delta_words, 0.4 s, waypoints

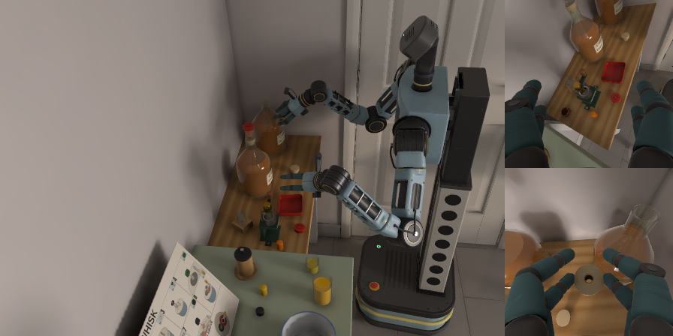R -2 1117 1671, -76 62 20, 26 0 97, 33, tips 19 -25 131, 19 24 131, -19 26 131, -19 -26 132. L 56 1039 1143, -40 62 67, 91 35 22, 112, tips 19 66 131, 19 -66 131, -19 -66 131, -19 66 131. Base. Camera 1364, -7 64 77, 99 11 0

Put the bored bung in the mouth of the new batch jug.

R up 76 away 71 tipaway 0 open 1t500500500i500500500m500495499r500505499 L right 0 tipaway 0
